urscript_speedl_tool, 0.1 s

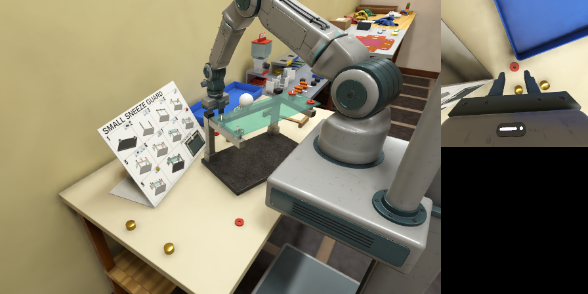R -31 566 1032, -1 100 1, 77 0 63, 41. Base. Camera 630, -1 56 83, 100 2 0

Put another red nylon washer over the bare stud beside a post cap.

speedl(in_tool([-0.005, -0.001, 0.086, 0.00, 0.00, 0.00]), a=5)
rq_move(160)
set_base([0.000, 0.000, 0.00])
